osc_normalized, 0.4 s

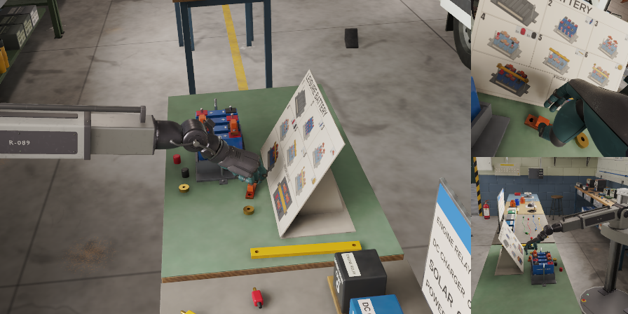R 776 -182 50, 27 20 -94, 77 -63 8, 31, tips 15 25 122, 24 70 123, 7 71 123, -9 32 78, -18 33 70. Base. Camera 160 -1337 949, 38 76 -54, 88 -47 -5

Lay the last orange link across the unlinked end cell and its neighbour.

[-0.009, 0.004, -0.122, -0.004, 0.008, 0.007, 0.60, 0.000, 0.037, 0.000, 0.000, -0.032, 0.000, 0.000, -0.044, 0.000, 0.000, 0.000, 0.000, 0.000, 0.000, 0.000, 0.000, 0.000, 0.000]
